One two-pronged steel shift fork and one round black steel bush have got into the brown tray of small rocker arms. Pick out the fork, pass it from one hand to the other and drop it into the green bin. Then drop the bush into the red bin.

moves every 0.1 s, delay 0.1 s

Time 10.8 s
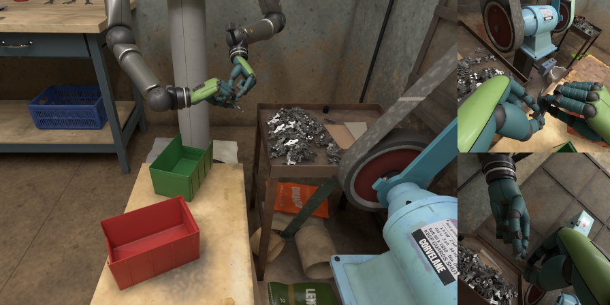C536 R505599455581557509555419521000t515536625i516557626m506543575r490540566l478539560e409570508 L505598465452564441417487554003t517465624i517440626m506455563r489457556l478458551e551567581

Rt500502499
Rt501507497i501494497m500500499l501500499
Rt501513494i502488494m500500497r500500497l501500497
Rt502519492i503484492 Lt500484495i502518493
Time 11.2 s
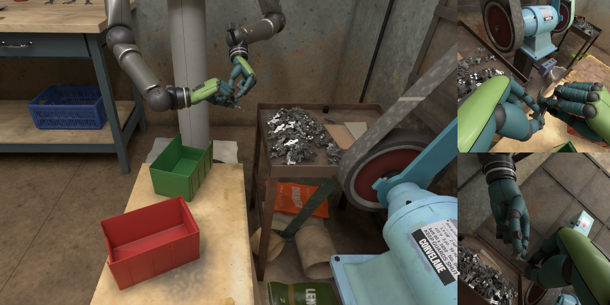C536 R505599455581557509555419521000t515538625i516554626m506543574r490540566l479539560e409570508 L505598465452564440417487554003t517465624i517440626m506455563r489457556l478458551e551567581

Rt502518493i503485493m500500497r500500497l501500497
Rt502516494m500500497r500500497l501500497 Lt500485495i502517493
Rm500500497 L499500500t501492498i502508498
R498498500m500500497r500500497l500500498 L498499500t501500499i501500500
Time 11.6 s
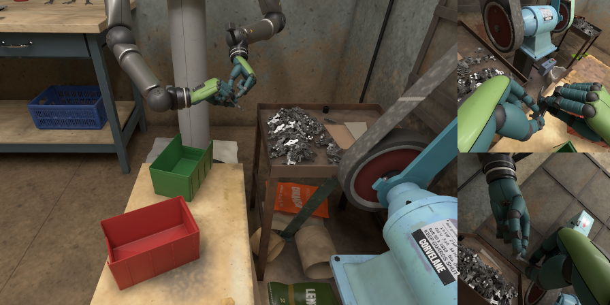C536 R505599455581557509555419521000t515540624i517553625m506544571r490540562l479539556e409570508 L505598465451564440417487554003t516466624i516441625m506455563r489457556l478458551e551567581

R497498500m500500497r500500497l500500498 L497498500i501499500
R496498500 L497497499t501501500i500498500
R496497499m500500497r500501498l500501498 L500494503t500501500i499498500
R496496499 L506489509t500503500i499496500
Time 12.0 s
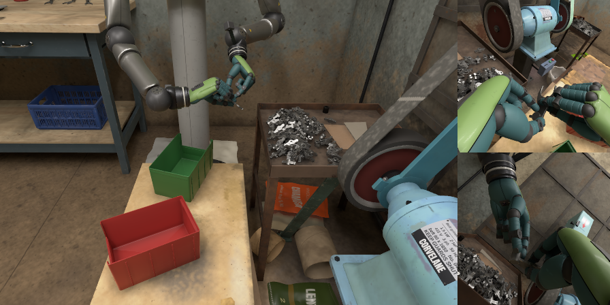C536 R504599455581557509555419521000t515540624i518553625m506544567r491539559l479539553e408570509 L504598465452564440417487554005t517467624i517440626m506455563r489457556l478458551e550568581

R491494500500501500500m500500497 L519485519500505499500t499509500i499491500m500500502r500502504l500500502
R483492499501501500500m500501498r499501499l500501499 L534481527499511497500t499514500i500487499m500501507r500501504l501502505e558461521
R476499501507506502500 L542486530497520495500t499511501i500489500m500501505r501503505l501503505e571443524
R473513505515514505500 L544497524496528493500t499506500m500501508r500501506l501502505e571430517
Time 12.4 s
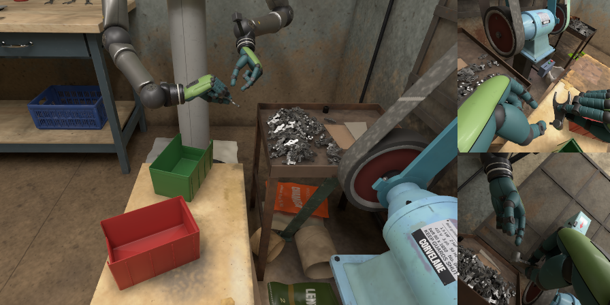C536 R499596454581558509556419518000t515540624i518553625m506544564r490541557l479541552e402571512 L515590474447565446423490563021t516478624i516429625m506456567r490459560l478459554e571552590

R471525510521519507500t503516494m500501499r500502499l500501499 L545504520495532492500i499498500r500501505l500500503e567423501
R472531511523521507500 L547507519495534492500m500500505l500500502
R474532510523522507500 L545509519495534492500l500500502
R475533510523522507500e480501536 L544508518495534492500r500500501
